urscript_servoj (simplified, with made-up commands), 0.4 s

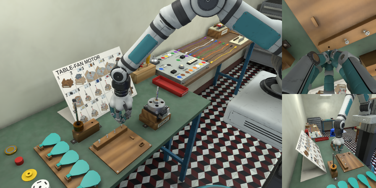R joints -30 55 88 0 37 21, 570 293 82, 0 0 -100, 99 15 0, 0, tips 0 -6 147, 7 -3 147, 4 7 147, -5 7 147, -7 -1 147. Torso joints 798. Base. Camera 4 819 761, 54 -62 -57, -74 -68 4
servoj([-0.5209, 0.9613, 1.5384, -0.0036, 0.6388, 0.3737])
rq_move(255)
set_thumb([0.000, -0.006, 0.147])
set_index([0.007, -0.003, 0.147])
set_middle([0.004, 0.007, 0.147])
set_ring([-0.005, 0.007, 0.147])
set_little([-0.007, -0.001, 0.147])
set_torso([0.798])
set_base([0.000, 0.000, 0.0000])

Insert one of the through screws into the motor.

servoj([-0.4829, 0.9309, 1.5598, -0.0200, 0.6938, 0.3480])
set_thumb([0.000, 0.004, 0.141])
set_index([-0.004, 0.001, 0.139])
set_middle([-0.005, -0.005, 0.137])
set_ring([0.003, -0.005, 0.138])
set_little([0.005, 0.002, 0.139])
set_base([0.000, 0.000, 0.0001])
